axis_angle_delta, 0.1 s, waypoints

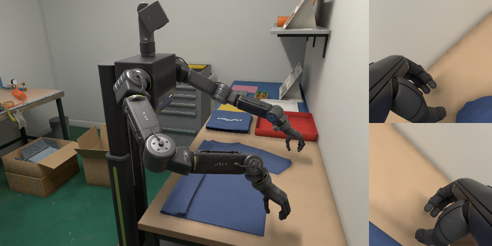R 618 -278 870, -2 -1 -100, 100 0 -2, 28, tips 12 19 105, 18 60 105, 4 60 105, -11 60 102, -23 62 92. L 702 222 870, 6 0 -100, -100 1 -6, 30, tips 12 -18 104, 18 -61 105, 3 -61 105, -10 -61 102, -23 -63 92. Base. Camera 571 -1074 1496, -30 88 -37, 95 31 -2

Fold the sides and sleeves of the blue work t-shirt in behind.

right position: -3.4 -2.2 -3.5; rotation: 0.15 -0.99 0.02 0.9; gripper: 3.0; thumb: 0.0 -0.1 0.0; index: 0.0 0.0 0.0; middle: 0.0 0.0 0.0; ring: 0.0 0.0 0.0; little: 0.0 0.0 0.0
left position: -1.6 -0.7 -3.4; rotation: 0.01 1.00 0.08 5.4; gripper: 3.3; thumb: 0.0 0.1 0.0; index: 0.0 -0.1 0.0; middle: 0.0 -0.1 0.0; ring: 0.0 -0.1 0.0; little: 0.0 0.0 0.0
base: 0.1 0.0 0.0
